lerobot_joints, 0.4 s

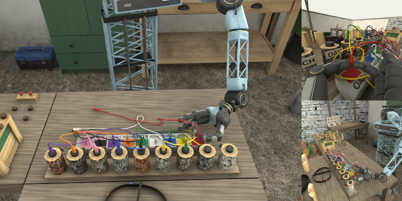R joints -56 98 -42 74 -41 56 -123, 798 89 886, 47 -87 -10, -88 -48 0, 4, tips 0 -15 157, 30 95 177, 0 12 160, -30 94 176. Torso joints 716. Camera 1418 -291 1751, -70 19 -69, 28 96 -1
{"j1.pos": -56.0, "j2.pos": 98.1, "j3.pos": -42.1, "j4.pos": 73.7, "j5.pos": -41.3, "j6.pos": 55.9, "j7.pos": -123.3, "grip.pos": 3, "thumb_x.pos": 0.0, "thumb_y.pos": -15.1, "thumb_z.pos": 157.2, "index_x.pos": 30.3, "index_y.pos": 95.0, "index_z.pos": 176.6, "middle_x.pos": 0.0, "middle_y.pos": 12.1, "middle_z.pos": 160.1, "ring_x.pos": -30.3, "ring_y.pos": 94.1, "ring_z.pos": 176.2, "t1.pos": 715.7}

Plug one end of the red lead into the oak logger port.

{"j1.pos": -55.9, "j2.pos": 99.8, "j3.pos": -42.3, "j4.pos": 72.0, "j5.pos": -41.1, "j6.pos": 57.7, "j7.pos": -122.7, "grip.pos": 0, "thumb_x.pos": 0.0, "thumb_y.pos": 4.7, "thumb_z.pos": 144.1, "index_x.pos": 30.3, "index_y.pos": 94.8, "index_z.pos": 176.6, "middle_x.pos": 0.0, "middle_y.pos": -20.0, "middle_z.pos": 135.8, "ring_x.pos": -30.3, "ring_y.pos": 95.1, "ring_z.pos": 176.1, "t1.pos": 715.7}
